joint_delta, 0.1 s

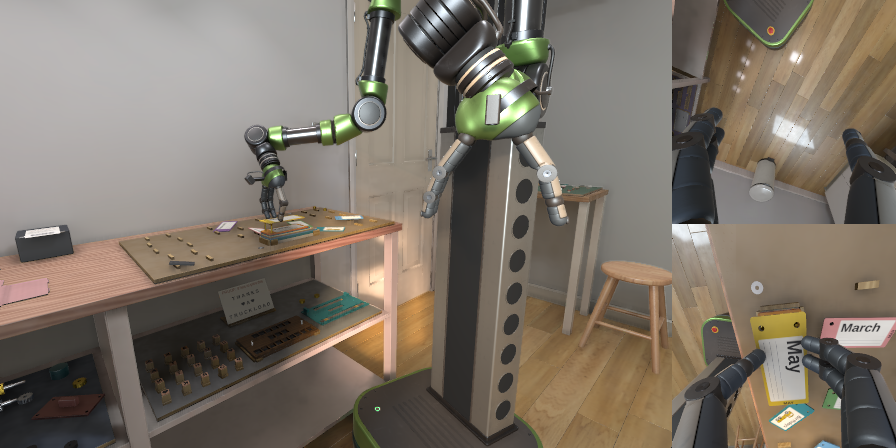R joints 26 1 84 31 -110 54, 405 -319 95, 0 0 -100, 25 -97 0, 39, tips 0 -29 146, 12 27 147, -12 27 147. L joints 22 -12 116 -42 -110 -89, 321 391 213, 0 0 -100, -58 82 0, 126, tips 0 75 145, 12 -74 147, -12 -74 147. Torso joints 839. Base. Camera 676 690 295, -42 -88 -22, -90 43 -3

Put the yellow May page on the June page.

R500500501499498499485t500512497i500492498m500491498 B500500500
